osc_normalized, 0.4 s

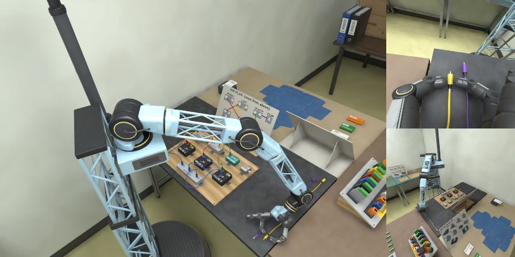R 536 -355 11, -75 -19 -63, -35 92 15, 11, tips 0 -18 158, 30 125 157, 0 16 160, -30 124 157. Camera 100 -960 1393, 17 74 -66, 94 -32 -11

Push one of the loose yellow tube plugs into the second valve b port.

[0.000, 0.000, 0.000, 0.000, 0.000, 0.000, 1.00, 0.000, 0.006, 0.000, 0.000, 0.000, 0.000, 0.000, -0.027, 0.000, 0.000, 0.000, 0.000]
